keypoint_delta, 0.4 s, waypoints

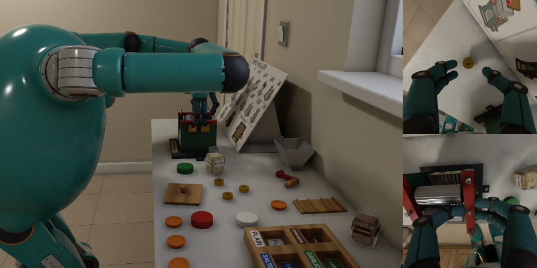R -2 359 1183, 0 100 2, 13 2 -99, 11, tips 0 -14 129, 12 14 129, -12 14 129. L 22 413 1516, 0 100 0, 79 0 -62, 45, tips 0 32 145, 12 -31 147, -12 -30 147. Base. Camera 1284, 1 32 95, 100 -2 0

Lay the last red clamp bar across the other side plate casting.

R500502500499500511501501490t500494500i500506500m500506500 L500500500t500500500i500500500m500500500
